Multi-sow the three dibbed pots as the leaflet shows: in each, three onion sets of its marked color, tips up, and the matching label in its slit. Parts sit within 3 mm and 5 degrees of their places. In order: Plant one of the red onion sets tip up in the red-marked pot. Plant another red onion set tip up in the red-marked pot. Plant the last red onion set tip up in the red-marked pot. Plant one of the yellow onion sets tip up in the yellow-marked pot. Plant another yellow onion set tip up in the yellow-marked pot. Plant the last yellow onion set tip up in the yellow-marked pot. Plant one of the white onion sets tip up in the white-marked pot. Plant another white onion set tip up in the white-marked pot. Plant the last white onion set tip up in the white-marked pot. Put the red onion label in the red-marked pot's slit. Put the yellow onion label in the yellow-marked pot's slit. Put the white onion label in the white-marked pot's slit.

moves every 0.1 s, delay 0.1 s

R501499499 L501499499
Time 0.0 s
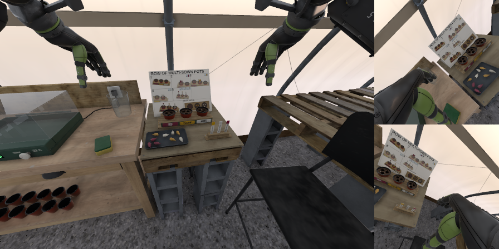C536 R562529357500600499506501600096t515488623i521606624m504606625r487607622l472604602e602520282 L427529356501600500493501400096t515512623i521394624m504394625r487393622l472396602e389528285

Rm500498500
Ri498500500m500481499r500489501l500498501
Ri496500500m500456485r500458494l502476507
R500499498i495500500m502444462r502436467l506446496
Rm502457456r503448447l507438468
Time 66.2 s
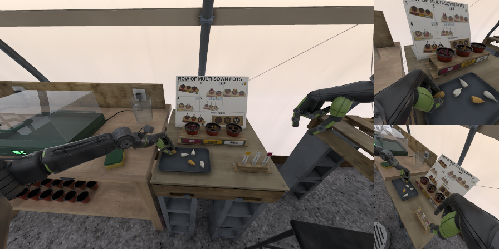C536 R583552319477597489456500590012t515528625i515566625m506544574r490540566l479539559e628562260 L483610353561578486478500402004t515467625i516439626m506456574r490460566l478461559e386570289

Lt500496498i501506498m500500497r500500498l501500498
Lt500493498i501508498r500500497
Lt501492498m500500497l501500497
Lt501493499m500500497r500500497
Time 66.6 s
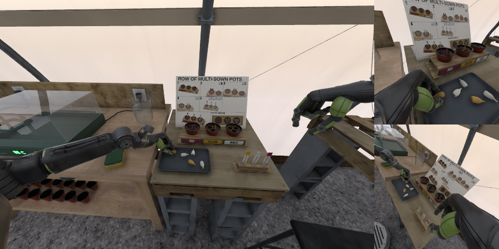C536 R583552319477597489456500590012t515528625i515566625m506544574r490540566l479539559e628562260 L483610353561578486478500402003t515466625i516441626m506456572r490460564l479461558e386570289

Lm500500497r500499498l500499498
hold
L499498499
L499494499i501505498
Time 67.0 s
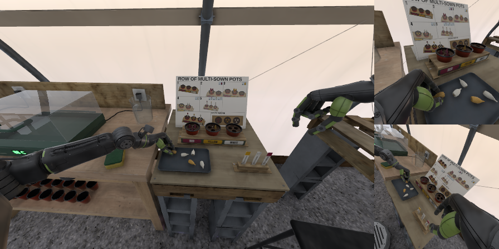C536 R583552319477597489456500590012t515528625i515566625m506544574r490540566l479539559e628562260 L483610353561578486478500402003t515466625i516442626m506456569r490459561l479460555e386570289

L499488499501501501500t501495499
L500486499501503504500i501504499m500500501r500500501l500501501
L501485499502505509500t501494498i501506498
L505482501504507512500t501493498e513483516
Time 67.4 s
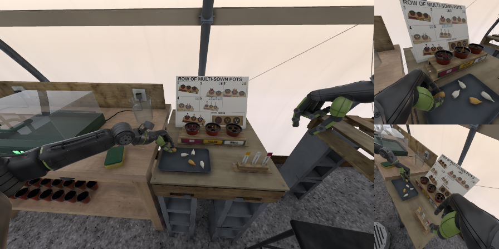C536 R583552319477597489456500590012t515528625i515566625m506544574r490540566l479539559e628562260 L483606353559579486476500403003t515467625i516441626m506456569r490459561l478460556e387568290

L508478502505508514500i501507498r500500499l501500499
L511478503505509515500m500500499
L514480503505509515500
L516482505506509515500
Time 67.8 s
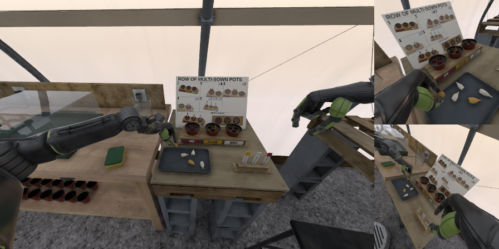C536 R583553319477597489456500590012t515528625i515566625m506544574r490540566l479539559e628562259 L486598354538592486463501407002t515466625i516441626m506456569r490459561l479460555e392561296

L518484505507509515500
L519486506507508514500
L520488506507508514500
L521489506508509514500
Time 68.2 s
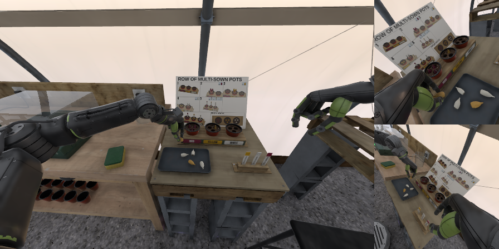C536 R583553319477597489456500590012t515528625i515566625m506544574r490540566l479539559e628562259 L494592357515598492452500412002t515466625i516441626m506456569r490459561l479460555e404554305

L521490505509509513500
L521491505509509512500
L521493506510509513500e533484510
L522494506510509512500
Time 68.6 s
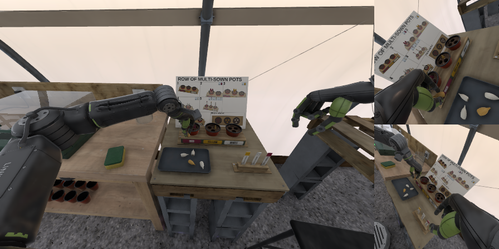C536 R583553319477597489456500590012t515528625i515566625m506544574r490540566l479539559e628562259 L503588360495600504440500420002t515466625i516441626m506456569r490459561l479460555e417547311

L522494506510509512500
L521495506511509511500
L521496505511508511500
L521497505512508511500
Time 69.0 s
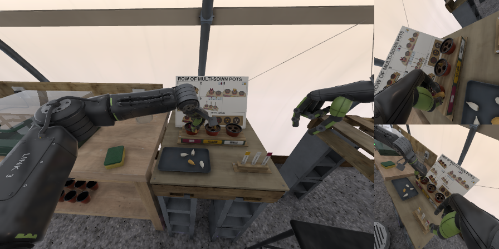C536 R582552319477597489456500590012t515528625i515566625m506544574r490540566l479539559e627562260 L512586364479596521430500429002t515466625i516441626m506456569r490459561l479460555e430542313

L522498505512509511500
L522499506512509510500
L521499506512509509500
L521500505513509509500e525496499
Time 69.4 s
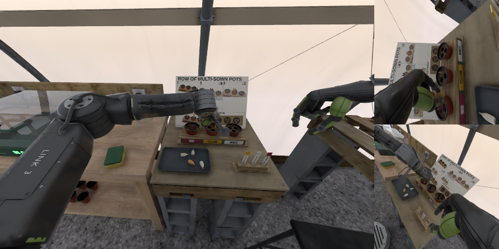C536 R582552319477597489456500590012t515528625i515566625m506544574r490540566l479539559e627562260 L520585367469587538422500437002t515466625i516441626m506456569r490459561l479460555e442539314

L520501505513509509500
L520502505514509508500
L519503505514509507500
L515504504512508506500
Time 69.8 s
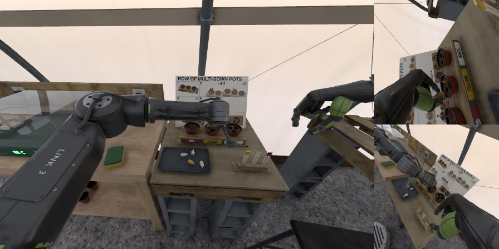C536 R582552319477597489456500590012t515528625i515566625m506544574r490540566l479539559e627562260 L530585371464571561414500449002t515466625i516441626m506456569r490459561l479460555e451538314

L509504502509506505500
L504503500506504503500
hold
hold
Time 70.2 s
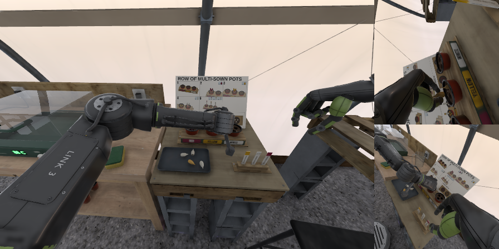C536 R582552319477597489456500590012t515528625i515566625m506544574r490540566l479539559e627562260 L534587373465562571410500456002t515466625i516441626m506456569r490459561l479460555e455540314

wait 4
L498499499
hold
L498499499
hold
hold
L499506499
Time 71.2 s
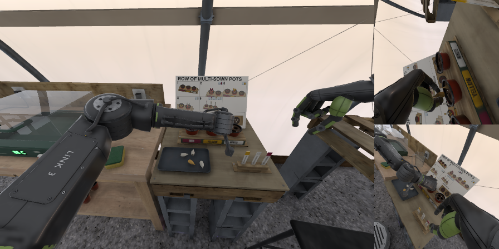C536 R582552319477597489456500590012t515528625i515566625m506544574r490540566l479539559e627562260 L534587372466561571410500456002t515466625i516441626m506456569r490459561l479460555e455540314

L499513498499500500500
L499514498
L499510499
L499507499
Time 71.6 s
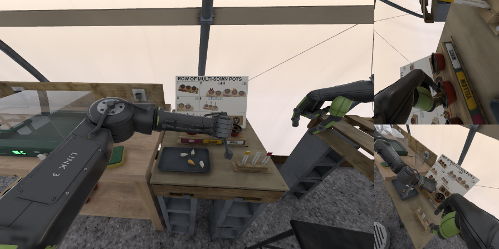C536 R582552319477597489456500590012t515528625i515566625m506544574r490540566l479539559e627562260 L534592372465562570410499456002t515466625i516441626m506456569r490459561l479460555e455542314

L499505498
L499502498
L499501499t503493498
hold
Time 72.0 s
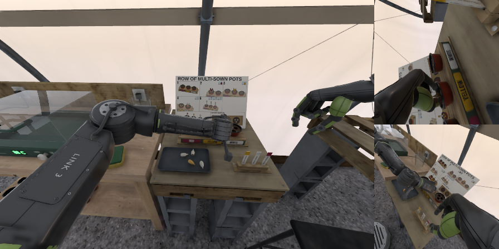C536 R582552319477597489456500590012t515528625i515566625m506544574r490540566l479539559e627562260 L534594372465562571410500456002t514466625i516441626m506456569r490459561l479460555e456544314

hold
hold
Lt502497499i500503499
Lt500500501i500501500
Lt500502500i500498500
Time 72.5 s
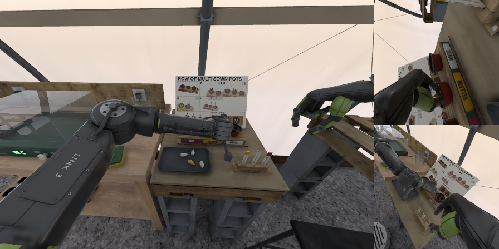C536 R582552319477597489456500590012t515528625i515566625m506544574r490540566l479539559e627562260 L534594372465562570410499456002t514466624i516441626m506456569r490459561l479460555e456544314

Lt500504500i500496500
Lt501507499i499493499m500500501r500500501l500500501
Lt502508500m500500502r500500502l500500502
Lt503508500i499497499r500501503
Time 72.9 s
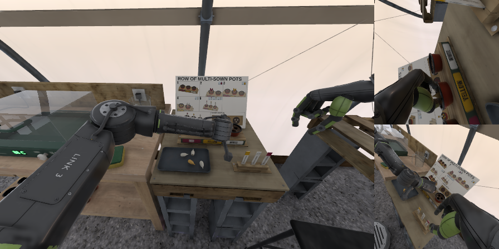C536 R582552319477597489456500590012t515528625i515566625m506544574r490540566l479539559e627562260 L534594372465562570410499456006t513468624i516437626m506456569r490459561l479460555e456544314

Li500501500m500500502r500501503l500500502
L498498498t504507501i500501500m500500502r500500502l500500502
L498494498t505506501i500501500m500500502r500500502e503495499
L498489498m500500502e502491498
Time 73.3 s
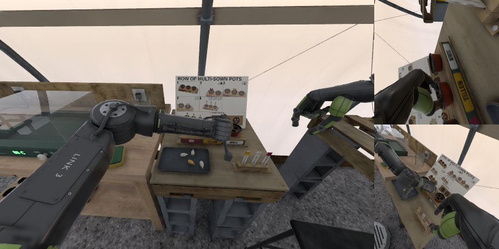C536 R582552319477597489456500590012t515528625i515566625m506544574r490540566l479539559e627562260 L534594372465562571410499456010t513471623i515435626m507456571r490460565l478460558e456544314

L498485498t504505501m500500502l500500501
L496484495500498500500t500500501i500499500
L491486489499496499500t498497500
L484491478499493498500
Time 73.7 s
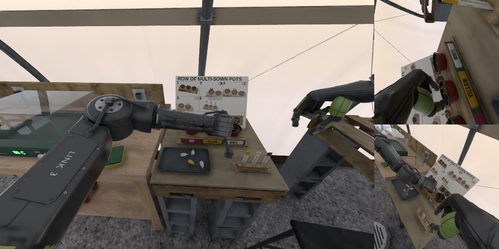C536 R582552319477597489456500590012t515528625i515566625m506544574r490540566l479539559e627562260 L534589371465562570410499455016t517476624i515435625m507456574r490460566l478461559e455540314

L476495468498491499500
L471499462498490499500
L470503460498490499500e488493499
L471507460498490499500e491494499
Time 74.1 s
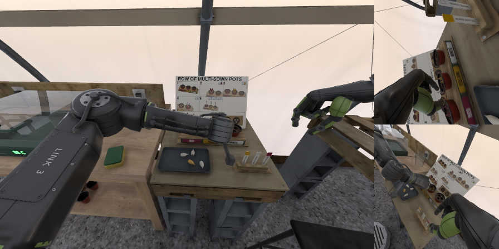C536 R582552319477597489456500590012t515528625i515566625m506544574r490540566l479539559e627562260 L524587359458565564416500445013t515473624i515434625m507456574r490460566l478460559e449537314

L471510461498490498500e493500500
L472517463498490498500e496505501
L475524466498489499500
L481527474498490499500
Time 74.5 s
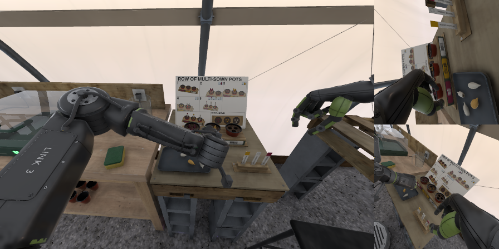C536 R582552319477597489456500590012t515528625i515566625m506544574r490540566l479539559e627562260 L512592343452568556425501434013t515473624i515434625m507456574r490460566l478460559e444536314

L489525485498492499500
L495518493499494499500
L498509497
hold
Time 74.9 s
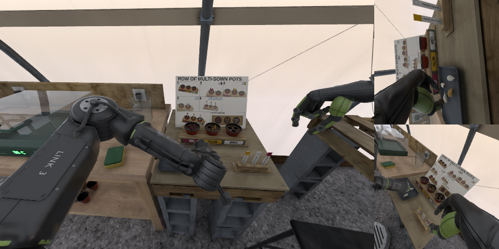C536 R582552319477597489456500590012t515528625i515566625m506544574r490540566l479539559e627562260 L507602335447570548433500426013t515473624i515434625m507456574r490460566l478460559e446542315

L499500499
hold
hold
hold
L500507499499497500500
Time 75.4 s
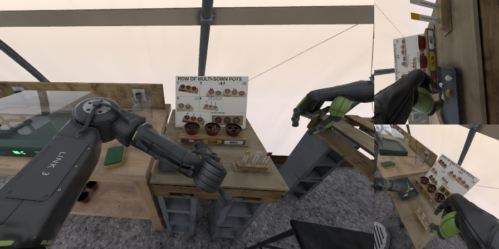C536 R582552319477597489456500590012t515528625i515566625m506544574r490540566l479539559e627562260 L507603335446570548434500425013t515473624i515434625m507456574r490460566l478460559e447543315

L501514500499495499500
L501515500
L500512500
L499509499500500500500
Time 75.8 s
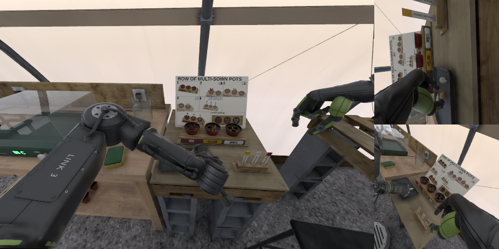C536 R582552319477597489456500590012t515528625i515566625m506544574r490540566l479539559e627562260 L507609335445570545437500422013t515473624i515434625m507456574r490460566l478460559e449546315

L499505499
hold
L499500499
Lt500495500i500505500
Lt500490500
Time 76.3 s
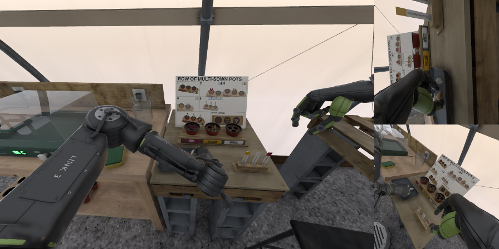C536 R582552319477597489456500590012t515528625i515566625m506544574r490540566l479539559e627562260 L507611335445570545437500422013t515473624i515434625m507456574r490460566l478460559e450548316

Li500505500
Lt500496500i501506500
Li500502500
Lt500498499i501505499m500500499r500500498l501500499
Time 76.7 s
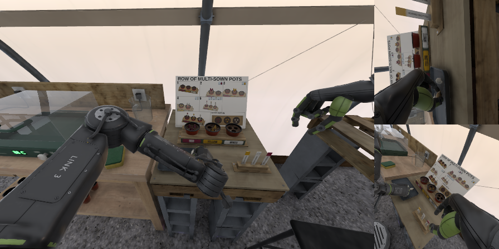C536 R582552319477597489456500590012t515528625i515566625m506544574r490540566l479539559e627562260 L507611335445570545437500422002t515465624i515439626m507456574r490460566l478460559e449548316

Lt500496498i500503498m500500497r500500497l501500498
Lt501494499i501505499l501500497
Lm500500497r500500497
Lt500495499m500500497r500499498l500500498
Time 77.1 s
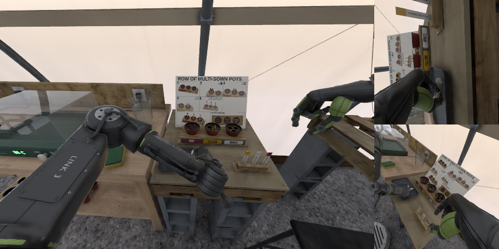C536 R582552319477597489456500590012t515528625i515566625m506544574r490540566l479539559e627562260 L507611335445570545437500422002t515465624i516441625m507456572r490460564l479460558e449548316

hold
L499498499r500499499
L499494499
L499488499500500499500e499490499
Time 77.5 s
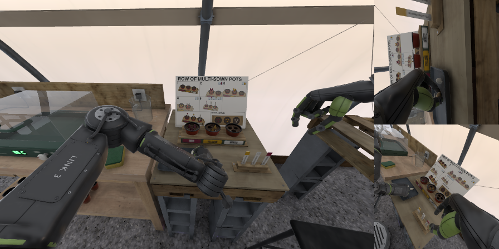C536 R582552319477597489456500590012t515528625i515566625m506544574r490540566l479539559e627562260 L507611335445570545437500422001t515465624i516441626m507456569r490459561l479460556e449548316

L498485500497499496500
L498484501493498492500
L499481504491497488500
L501476508490497486500
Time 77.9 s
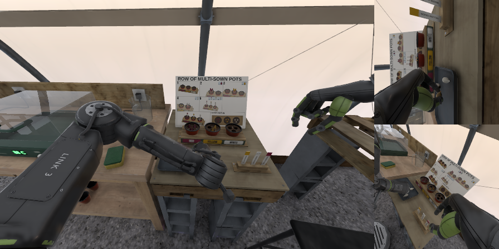C536 R582552319477597489456500590012t515528625i515566625m506544574r490540566l479539559e627562260 L507605336448576540438500421001t515465624i516441626m507456569r490459561l479460556e445545315

L502475512489497486500
L503477515489497485500
L505480517490497485500
L506483519490497485500t501495499l500499499
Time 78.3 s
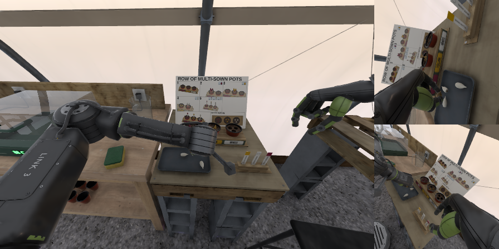C536 R582552319477597489456500590012t515528625i515566625m506544574r490540566l479539559e627562260 L509596340465590525442500419001t515465624i516441626m507456569r490459561l479460556e435544315

L506485520490497485500
L506487521490497484500
L507489522490497484500e495507500
L507491523491497484500
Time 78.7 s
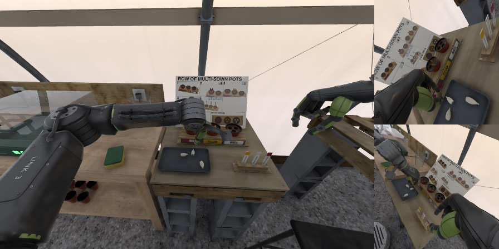C536 R582552319477597489456500590012t515528625i515566625m506544574r490540566l479539559e627562260 L513590348485599509445499416001t515465624i516441626m507456569r490459561l479459555e430547314

L508491523491497484500
L507493522491496484500
L508494522492496484500
L508496523492497484500
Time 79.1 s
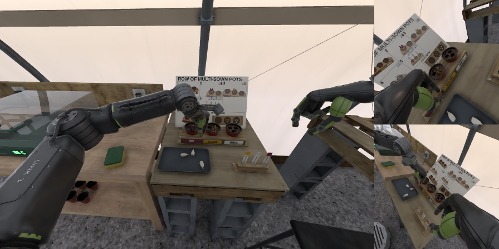C536 R582552319477597489456500590012t515528625i515566625m506544574r490540566l479539559e627562260 L518586358509599494450499414001t515465624i516441626m507456569r490459561l479459555e429552314

L508497523492497484500
L508497523492497484500
L508498523492497483500
L508499522492497483500t502496499i500505498
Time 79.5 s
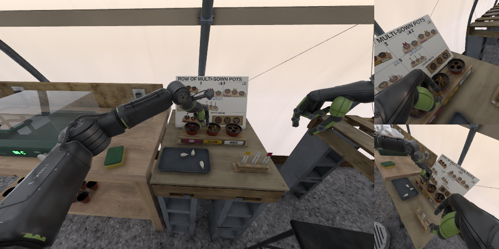C536 R582552319477597489456500590012t515528625i515566625m506544574r490540566l479539559e627562260 L523585368532593483453499412001t515465624i516441626m507456569r490459561l479459555e432558315

L507501522492497483500
L508503521493497484500
L505505517494497486500
L503505510496497488500
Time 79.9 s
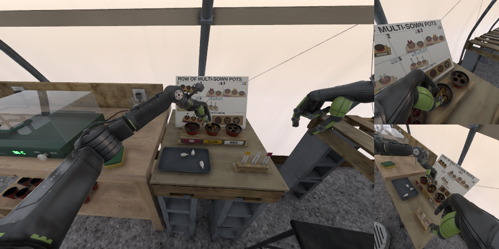C536 R582552319477597489456500590012t515528625i515566625m506544574r490540566l479539559e627562260 L527585377552582474457499410001t517465625i516441626m507456569r490459561l479459555e438565315

L501502504498498493500
L500500501499499497500
L499499499
hold
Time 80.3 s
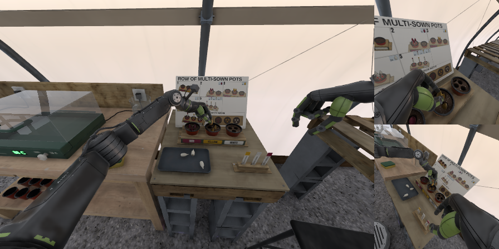C536 R582552319477597489456500590012t515528625i515566625m506544574r490540566l479539559e627562259 L529586381564572472459500409001t517465625i516441625m507456569r490459561l479459555e440569315

hold
Lt499496499
hold
hold
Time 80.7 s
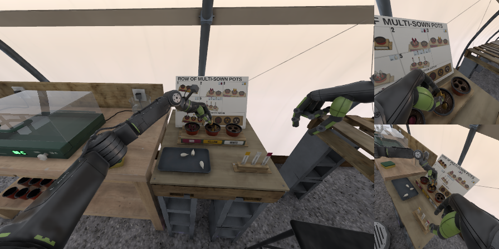C536 R582552319477597489456500590012t515528625i515566625m506544574r490540566l479539559e627562259 L529587381564572472460500409002t516465625i516441625m507456569r490459561l479459555e440569315

L497506500
L496512501501500499500
L496513500
L497509499
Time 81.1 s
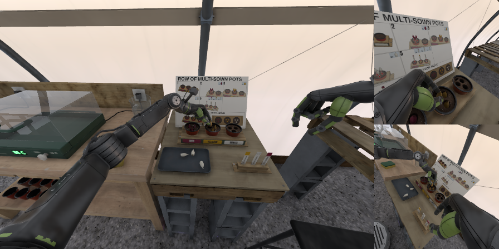C536 R582552319477597489456500590012t515528625i515566625m506544574r490540566l479539559e627562260 L528590382564572472459501409002t516465625i516441625m507456569r490459561l479459555e440571315

L499507498
L500505498
L500503498e502499500
L499502499
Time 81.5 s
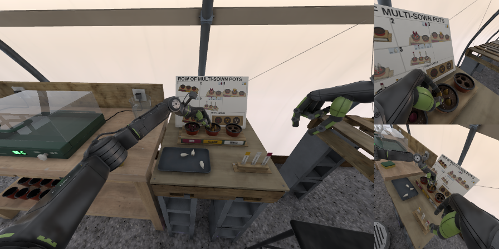C536 R582552319477597489456500590012t515528625i515566625m506544574r490540566l479539559e627562260 L528594382564571472460501409002t516465625i516441625m507456569r490459561l479459555e439573314

hold
hold
Li500503499
Lt500499500i500501500
Lt500501500i500499500
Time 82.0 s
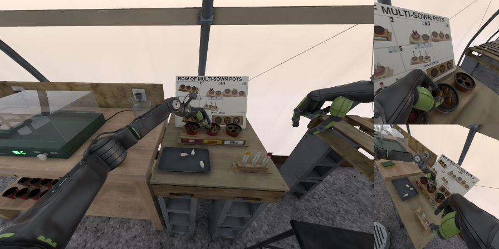C536 R582552319477597489456500590012t515528625i515566625m506544574r490540566l479539559e627562260 L528594382564572472460501409002t516465625i516441625m507456569r490459561l479459555e439573314

Lt500503500i500497500
Lt500505500i499495500
Lt500506500i499494500m500500502r500500502l500500502
Lt500504500i500497500m500501503l500502503
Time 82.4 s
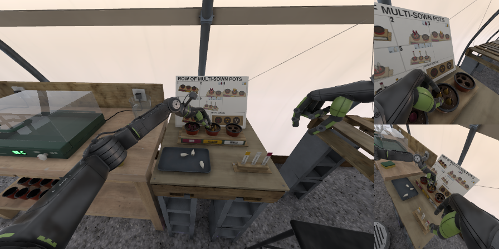C536 R582552319477597489456500590012t515528625i515566625m506544574r490540566l479539559e627562260 L528594382564572472460501409006t516468625i516438625m507456569r490459561l479459555e439573314

Li500497500m500501504
R497499499 L498498499t500500499r500500502l501501503
R489499502500501500500 L498495499i499498500m499500502
R478500505499502501500 L499491499r499500502
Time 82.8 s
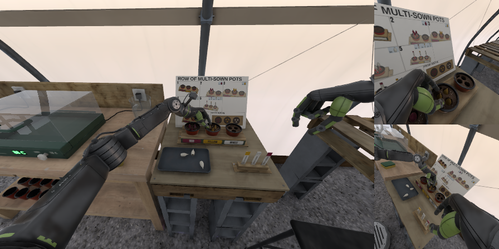C536 R582552319477597489456500590012t515528625i515566625m506544574r490540566l479539559e627562260 L528594382564572472459501409010t516472625i516436625m507457573r490459563l478461558e439573314

R465501510499503502500 L499486499l500500501
R457502513499504502500 L498483498t500501500i500499500r500501501
R453505514499504502500 L497478497501500501500t499501500m500500501r500501501
R452506514500504502500 L494473496501500503500
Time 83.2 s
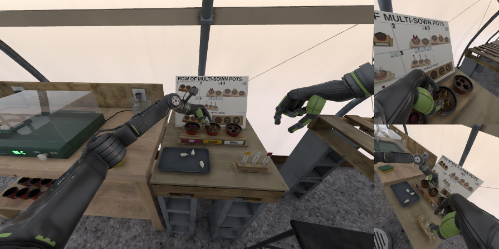C536 R569553323474596488460501592012t515528625i515566625m506544574r490540566l479539559e623563268 L528589382564572472460501409011t516472624i515435625m506457574r490459565l479461560e439570315

R453508513500504503500 L486466491502500505500
R453510513500504503500 L476460486502500505500
R453512513500505502500 L467462481502500505500e469478496
R454513513500505502500 L462468478502500505500
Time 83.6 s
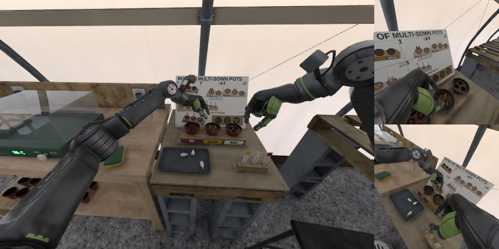C536 R549557330470595489466500594012t515528625i515566625m506544574r490540566l479539559e615564280 L522575379560576474460501408012t515472624i515434625m506457575r490460566l479461560e433562315

R456516513499504502500 L458474477502500506500
R457518513499504503500e478507518 L457477476502501506500
R458522513500504503500 L456481475502501506500
R460525512500504503500 L456483474502500505500
